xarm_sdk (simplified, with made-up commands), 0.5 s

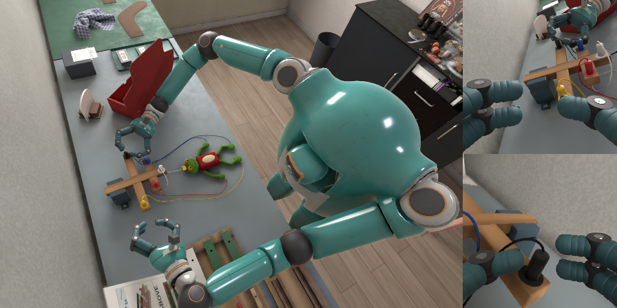R 557 -409 96, 80 59 -7, 56 -70 44, 24, tips 0 -21 130, 12 20 131, -12 20 131. L 586 -113 178, 6 -97 -23, -90 4 -43, 26, tips 0 22 129, 12 -21 130, -12 -21 130. Base. Camera 569 133 865, -36 -39 -84, -83 54 11
right.set_servo_cartesian([557.0, -409.0, 95.7, 99.5, -63.3, 117.7])
right.set_gripper_position(163)
right.move_thumb(0.0, -21.1, 129.7)
right.move_index(11.5, 20.0, 130.6)
right.move_middle(-11.5, 20.3, 130.7)
left.set_servo_cartesian([585.5, -113.1, 177.9, -118.1, -60.6, -151.3])
left.set_gripper_position(179)
left.move_thumb(0.0, 22.4, 129.5)
left.move_index(11.5, -21.0, 130.4)
left.move_middle(-11.5, -21.4, 130.4)
base.move(0.0, 0.0, 0.0)

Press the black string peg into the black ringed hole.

right.set_servo_cartesian([516.3, -421.7, 158.0, 99.9, -64.0, 117.8])
right.set_gripper_position(174)
right.move_thumb(0.0, -21.4, 129.6)
right.move_index(11.5, 21.5, 130.9)
right.move_middle(-11.5, 21.1, 130.3)
left.set_servo_cartesian([585.3, -113.0, 176.9, -118.2, -60.7, -151.2])
left.set_gripper_position(178)
left.move_thumb(0.0, 21.7, 129.5)
left.move_index(11.5, -21.8, 130.6)
left.move_middle(-11.5, -22.0, 130.3)
base.move(-0.1, 0.1, 0.0)
